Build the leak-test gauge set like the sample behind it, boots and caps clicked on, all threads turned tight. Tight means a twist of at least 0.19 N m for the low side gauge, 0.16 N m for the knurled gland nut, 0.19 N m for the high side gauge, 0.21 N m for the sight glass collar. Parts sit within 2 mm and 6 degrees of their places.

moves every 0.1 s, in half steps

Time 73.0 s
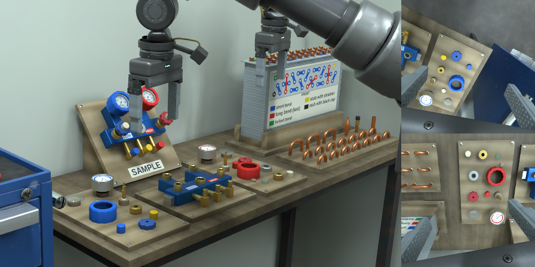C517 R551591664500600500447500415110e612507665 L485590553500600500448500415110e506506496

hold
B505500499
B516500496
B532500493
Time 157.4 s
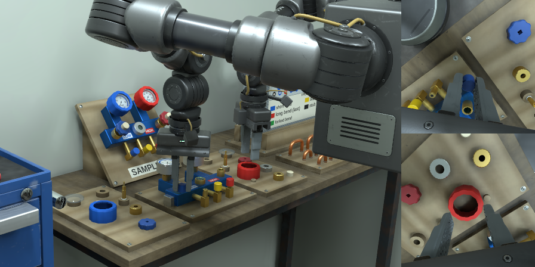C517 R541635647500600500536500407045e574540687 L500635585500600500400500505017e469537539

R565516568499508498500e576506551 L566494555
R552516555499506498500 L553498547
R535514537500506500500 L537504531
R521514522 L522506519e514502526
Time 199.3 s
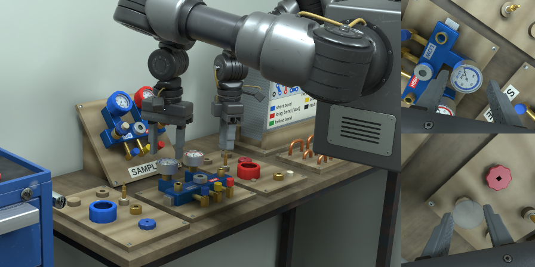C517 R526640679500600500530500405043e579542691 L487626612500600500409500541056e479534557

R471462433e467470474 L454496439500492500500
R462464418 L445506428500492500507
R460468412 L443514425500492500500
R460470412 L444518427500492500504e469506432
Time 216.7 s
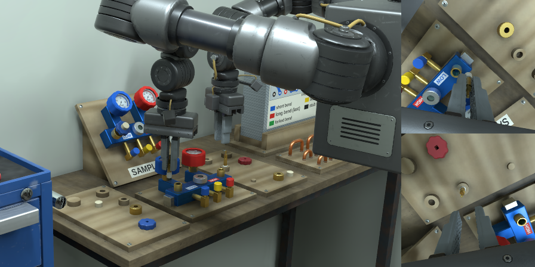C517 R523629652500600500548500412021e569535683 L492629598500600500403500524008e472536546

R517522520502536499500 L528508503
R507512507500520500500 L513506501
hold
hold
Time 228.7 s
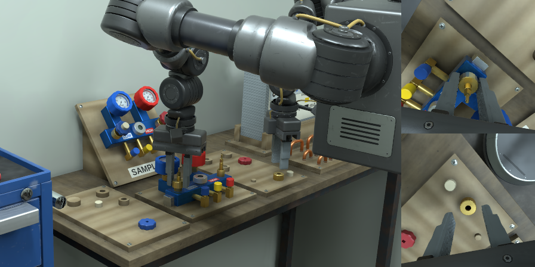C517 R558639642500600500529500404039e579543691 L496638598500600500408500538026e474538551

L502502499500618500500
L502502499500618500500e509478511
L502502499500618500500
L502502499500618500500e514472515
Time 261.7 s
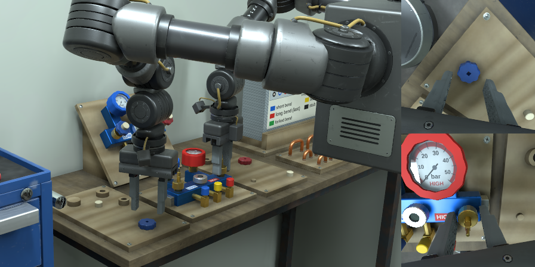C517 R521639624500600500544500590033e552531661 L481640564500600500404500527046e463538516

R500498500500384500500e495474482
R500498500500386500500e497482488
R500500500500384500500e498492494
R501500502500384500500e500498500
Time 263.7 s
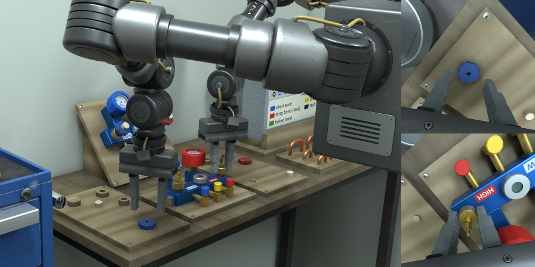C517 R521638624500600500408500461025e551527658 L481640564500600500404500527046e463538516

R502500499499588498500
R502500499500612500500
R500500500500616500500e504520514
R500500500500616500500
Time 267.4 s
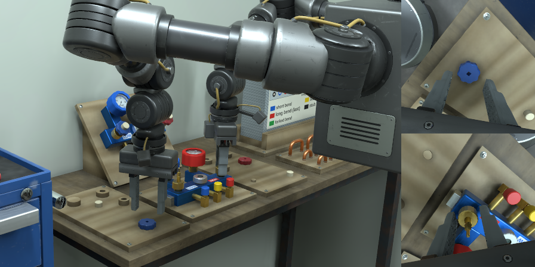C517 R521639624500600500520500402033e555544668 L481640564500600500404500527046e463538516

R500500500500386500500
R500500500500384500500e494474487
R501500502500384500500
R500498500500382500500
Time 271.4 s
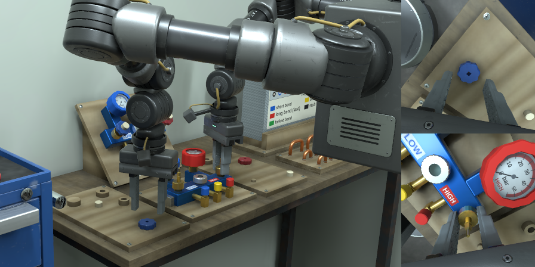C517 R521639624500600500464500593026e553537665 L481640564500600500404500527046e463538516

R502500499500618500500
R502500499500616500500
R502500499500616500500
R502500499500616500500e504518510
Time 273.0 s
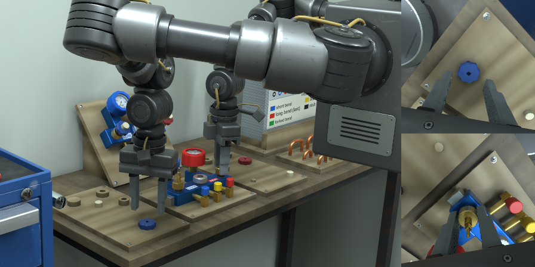C517 R521639624500600500521500402026e554544668 L481640564500600500404500527046e463538516

R500500500500608500500
R500500500500572500500
hold
hold
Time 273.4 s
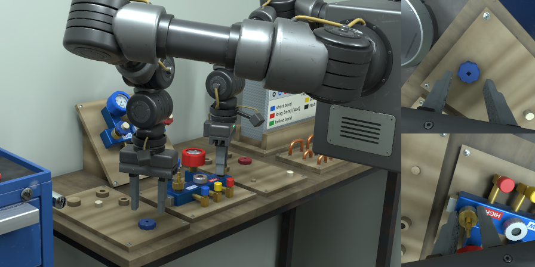C517 R521639624500600500479500402026e555547669 L481640564500600500404500527046e463538516

hold
R500500500500500500510
R500500500500500500507
hold
hold
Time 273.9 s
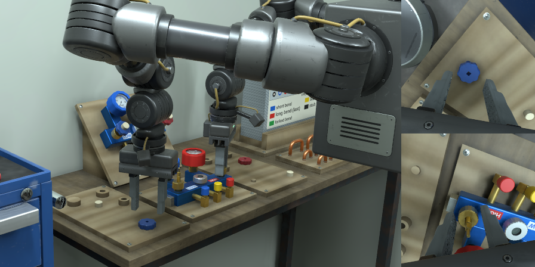C517 R521639624500600500479500402033e555547669 L481640564500600500404500527046e463538516

R502500499500476500500
R502500499500432500500e497482495
R500498500500398500500
R500498500500386500500
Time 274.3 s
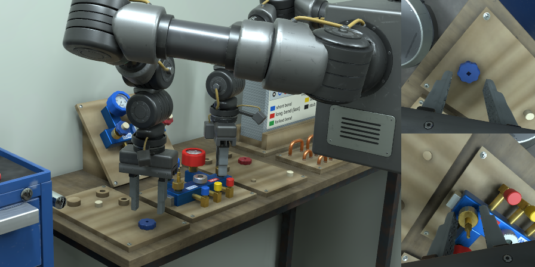C517 R521639624500600500520500402033e554544668 L481640564500600500404500527046e463538516

R500500500500384500500e497476495
R500500500500384500500
R500500500500384500500
R500500500500384500500e496474490
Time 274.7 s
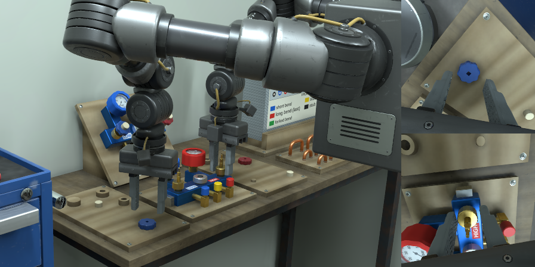C517 R521639624500600500586500448033e554540666 L481640564500600500404500527046e463538516

R500498500500384500500
R500498500500384500500
R502500499500384500500e496474486
R501500502500384500500
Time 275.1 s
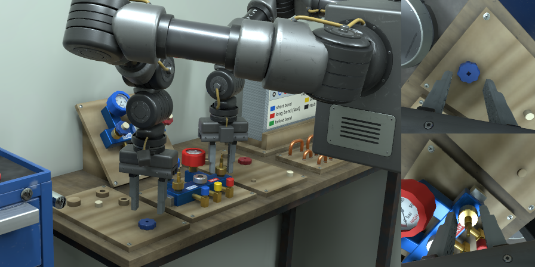C517 R521639624500600500596500528033e553535663 L481640564500600500404500527046e463538516

R500498500500386500500
R500498500500384500500
R500500500500384500500e495476484
R500500500500384500500
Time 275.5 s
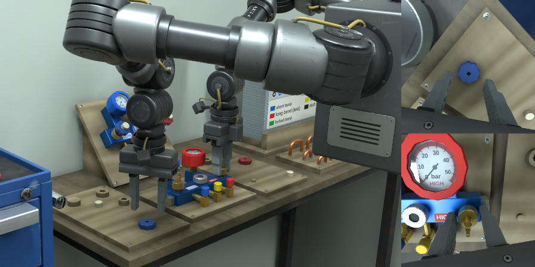C517 R521639624500600500544500590033e552530660 L481639564500600500404500527046e463538516

R500500500500384500500e498488494
R502500499499384498500
R501500502499386498500e501498502
R498500501498384501500e502502503
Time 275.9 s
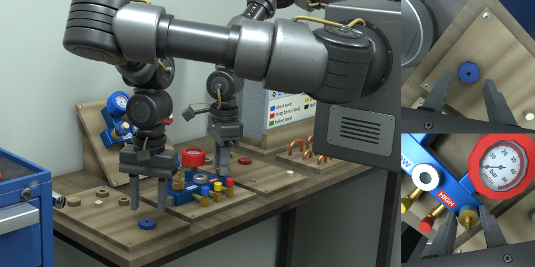C517 R521639624501600500464500593033e551528659 L481640564500600500404500527046e463538516

R500500500498384501500
R500498500500384500500e501500502
R500498500500382500500
R500500500500382500500e502506506
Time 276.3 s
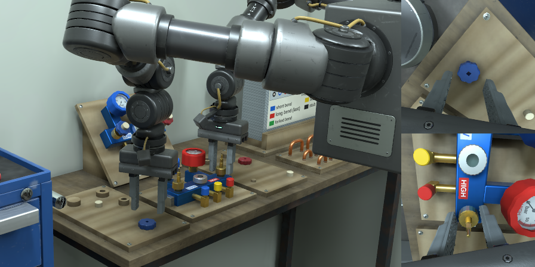C517 R521639624500600500407500536033e551528659 L481639564500600500404500527046e463538516

R501500502500384500500
R500500500500384500500
R500500500500410500500
R501500497500454500500
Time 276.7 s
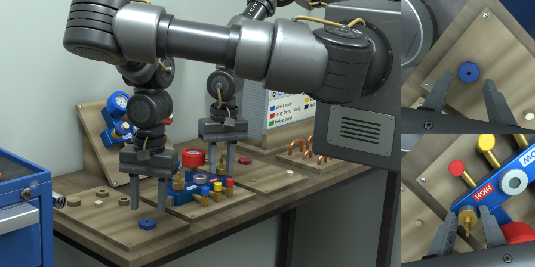C517 R521639624500600500408500462033e551526658 L481640564500600500404500527046e463538516

R502500499500486500500
hold
R500500500500500500483
R500500500
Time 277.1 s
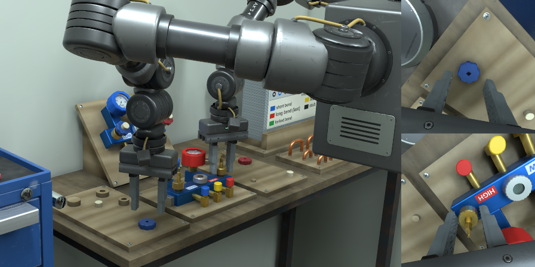C517 R521639624500600500410500456030e551526657 L481640564500600500404500527046e463538516

hold
hold
R500500500500526500500
R500500500500570500500
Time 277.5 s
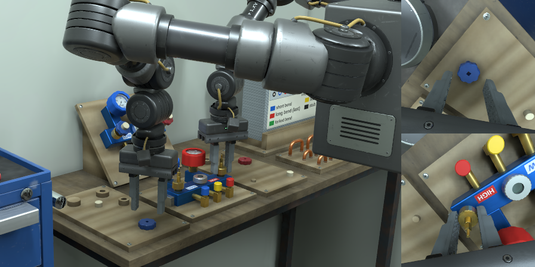C517 R521639624500600500408500461026e551526658 L481640564500600500404500527046e463538516

R500500500500602500500
R500500500500612500500
R500500500500616500500
R500500500500616500500
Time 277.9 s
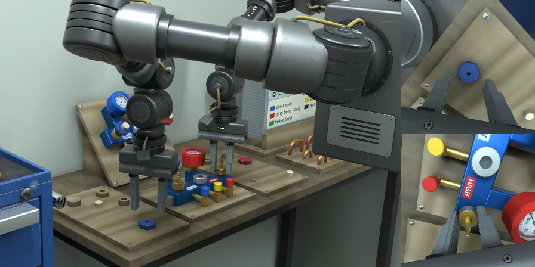C517 R521639624500600500407500536026e552531662 L481640564500600500404500527046e463538516

R500500500500616500500e505522516
R500500500500616500500
R500500500500616500500
R500500500500618500500e504518510
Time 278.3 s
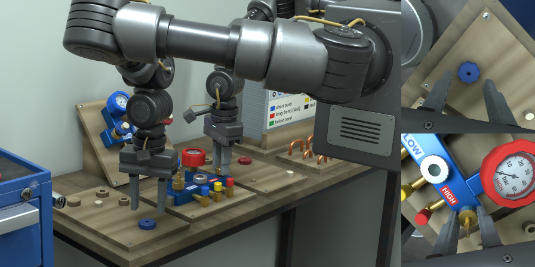C517 R521639624500600500464500593026e553537665 L481640564500600500404500527046e463538516

R500500500500616500500
R500500500500616500500
R500500500500614500500
R502500499500616500500
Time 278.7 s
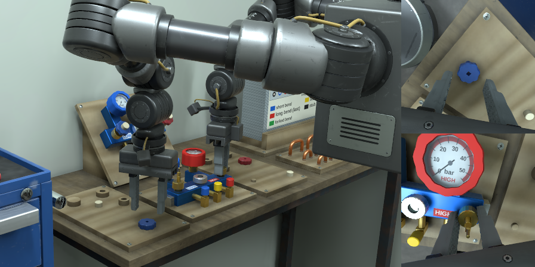C517 R521639624500600500544500590026e554541667 L481640564500600500404500527046e463538516

R500500500500616500500
R500500500500616500500e502516503
R500500500500616500500e501506502
R500500500500616500500e500498500
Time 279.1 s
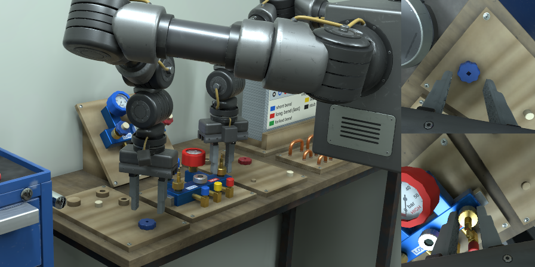C517 R521639624500600500596500529026e555545668 L481639564500600500404500527046e463538516

R500500500500616500500
R500500500500616500500e499494498
R500500500500616500500
R500500500500618500500e500502500
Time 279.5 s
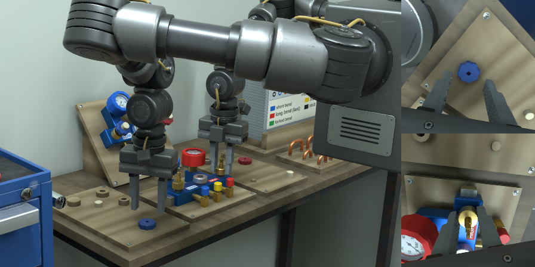C517 R521639624500600500586500450026e555545668 L481639564500600500404500527046e463538516

R500500500500618500500e499494498
R502500499500618500500
R502500499500620500500e502510499
R500500500500620500500
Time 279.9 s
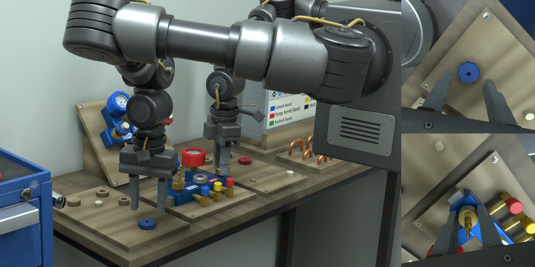C517 R521639624500600500521500402027e555545668 L481640564500600500404500527046e463538516

R500500500500594500500
R502500499500550500500
hold
hold
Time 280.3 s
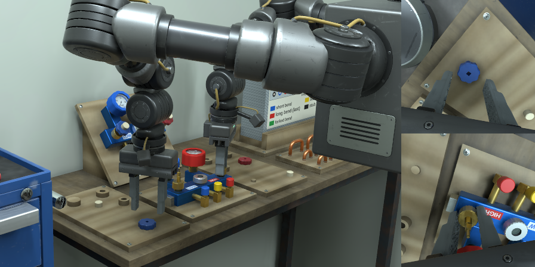C517 R521639624500600500479500402025e555548669 L481640564500600500404500527046e463538516

L500516500
R500500500500502500512 L500532500
L500538500
L500534500
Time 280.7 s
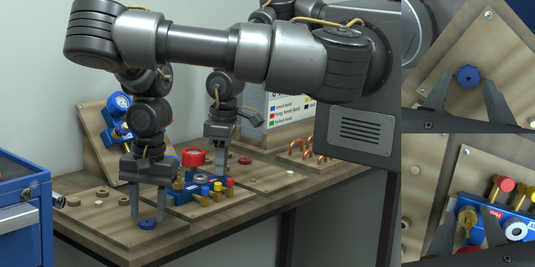C517 R521639624500600500479500402037e555548668 L481645565500600500404500527046e463542516

L500524500
L500514500e500506504
Le500496504
hold
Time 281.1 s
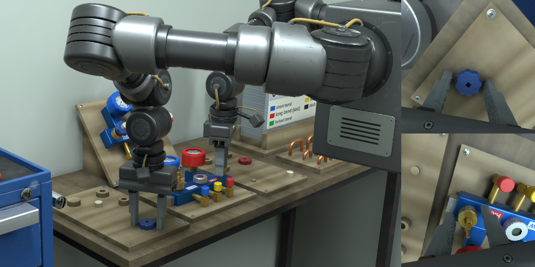C517 R521639624500600500479500402037e555548668 L481648564500600500404500527046e463544517

hold
R502500499 L502500499500500500482
hold
hold
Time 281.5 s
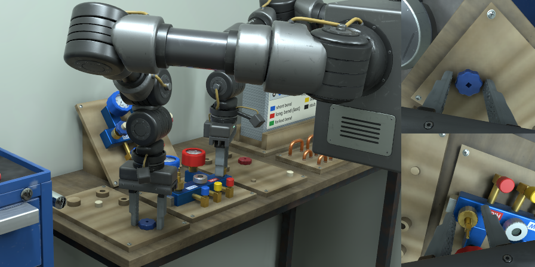C517 R521639624500600500479500402037e555548668 L481648564500600500404500527039e463544517

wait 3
L500500500500500500492
hold
hold
R500484500e500476500 L500490500
R500466500500498500500e500452496 L501478502
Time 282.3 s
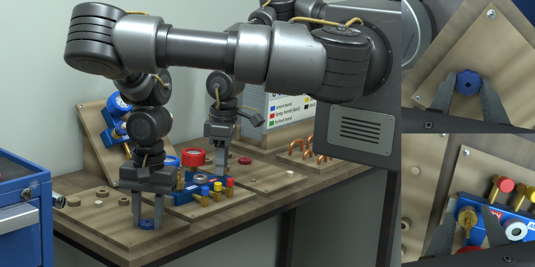C517 R521638624500600500479500402037e555546668 L481648564500600500404500527034e463544517

R502442503500494500500e507438503 L506464513
R506428513500490500500e515434509 L511456524
R515424538500488500500e534426528 L518454539
R525432565499488498504e551422539 L522452550
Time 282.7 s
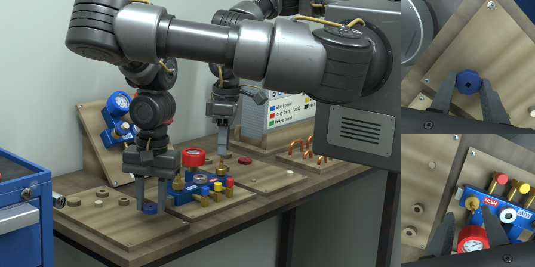C517 R522625628500600500485500401037e558532671 L483640569500600500404500527034e464538521

R534460587499488498500e563448554 L525452558
R539492598500486500507e569482563 L527456561
R541522602500486500500e567510564 L527460561
R539540601500486500500e565522561 L525462562
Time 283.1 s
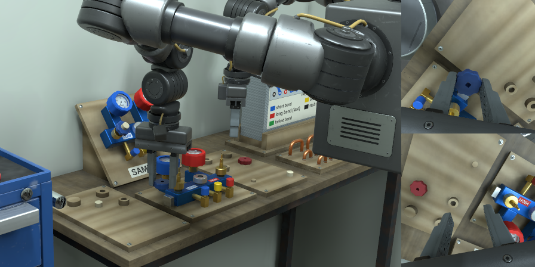C517 R530621647500600500494500400044e572526683 L488630581500600500404500527034e467532532

R538552597500486500500 L527464564
R537558591500486500500 L527470564
R530558573500488500500 L525478558
R522552557502488499503 L521488548
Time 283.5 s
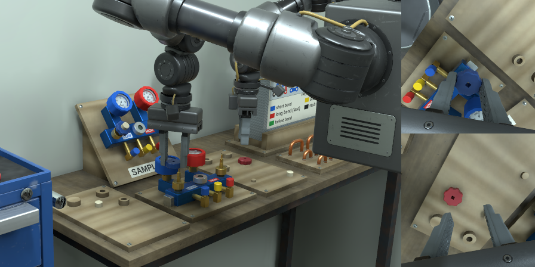C517 R537633665500600499504499400044e583534693 L494624594500600500404500527034e472528543

R514540536502490499500 L515502531
R507530519500492500500 L505510516
R502516506 L502508506
R500504500501498502500
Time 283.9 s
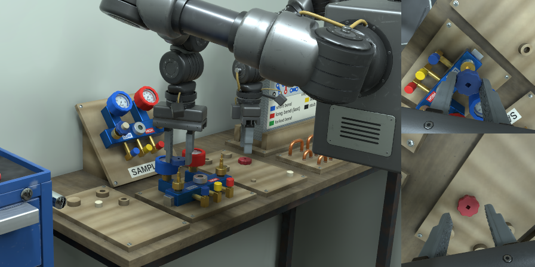C517 R539639671500600499510499400047e586539695 L496625599500600500404500527034e474529548

R500500500
hold
hold
hold
L500506500
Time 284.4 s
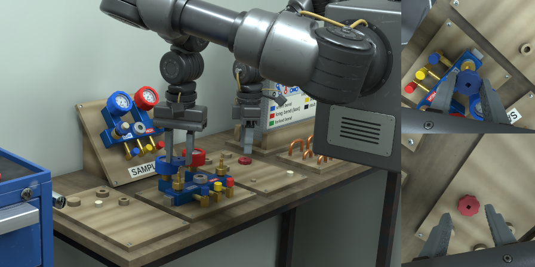C517 R539640671500600500510500401047e586539695 L496625599500600500404500527034e474529548

L502512499
L502514499
L502514499
L500516500
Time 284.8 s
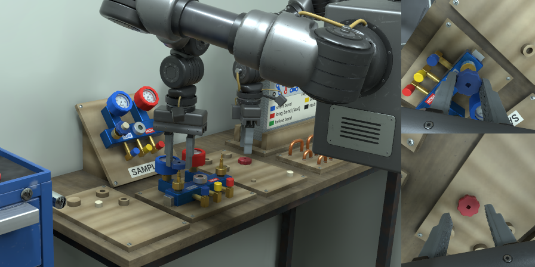C517 R539640671500600500510500401047e586539695 L496627599500600500404500527034e474531548

L500520500
L500520500
L500518500
L500514500
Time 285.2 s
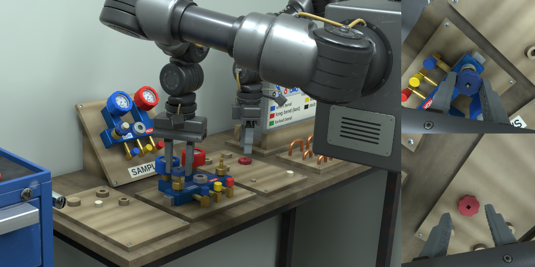C517 R539640671500600500510500401047e586539695 L496632599500600500404500527034e474534549

L500508500
hold
hold
R499516498
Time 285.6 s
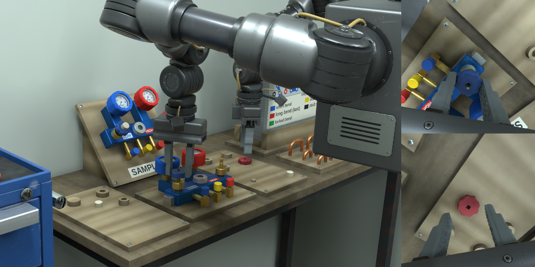C517 R539640671500600500510500401047e586539695 L496632599500600500404500526034e474535549

R499532498 L502500499500500500511
R500538500e491520496
R501534502 L500500500e501496502
R500524500500500500500 Le501494502
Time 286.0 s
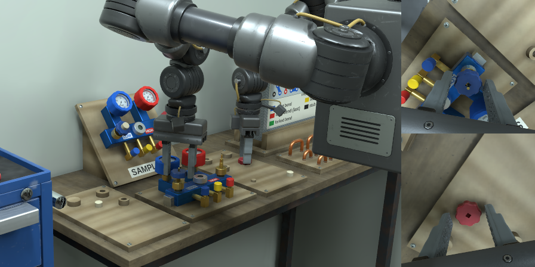C517 R539647671500600500510500401047e584543694 L496632599500600500404500526045e474535549

R502514499
hold
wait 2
R499498498500500500480
hold
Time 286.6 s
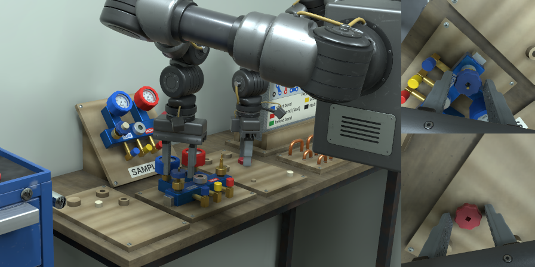C517 R539648670500600500510500401047e584544694 L496632599500600500404500526045e474534549

R500500500
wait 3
R500500500500500500490
hold
hold
R499486498 L500486500
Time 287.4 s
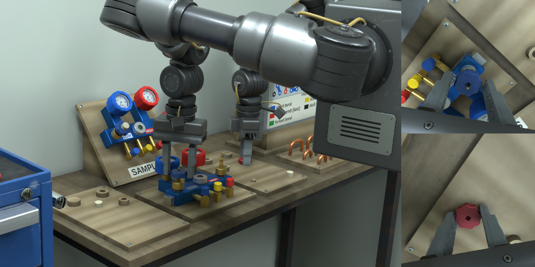C517 R539648670500600500510500401035e584544694 L496632599500600500404500526045e474534549

R497470492 L497470499
R490456473 L483452496
R481452452 L465450489500500500496
R471450428500502500500 L433468484
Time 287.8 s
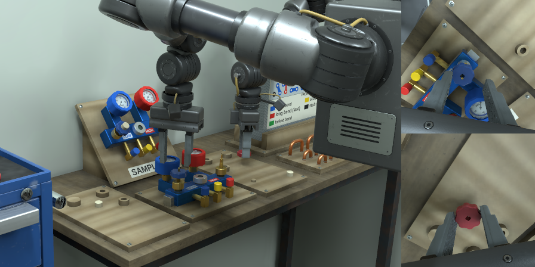C517 R537640665500600500510500401035e582539692 L493624598500600500404500527045e473529546

R466450413 L405496478500498500491
R462454403e439468449 L393520474e482508461
R461456402499502498500e436466441 L394532475500498500496
R461460402 L399540476
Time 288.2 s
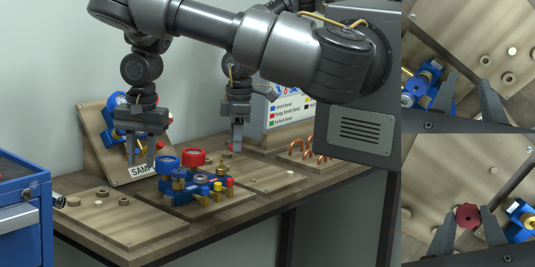C517 R529631647500600500509500400035e570533683 L472626593501600500403501525032e470530538

R464464402500502500500 L405546478500498500497
R468474413500502500500 L420546482
R472482430500502500500 L438546485
R480492451 L461538492
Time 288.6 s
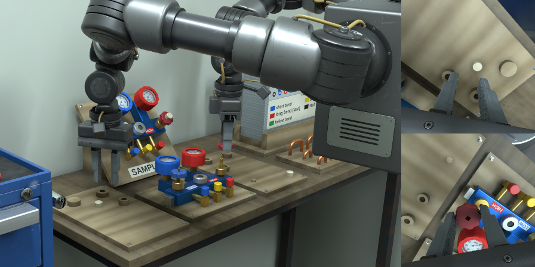C517 R523625629500600500507500400035e559530670 L455636589501600500403501525029e468537536

R488498467 L479528497
R495502484 L493514500
hold
hold
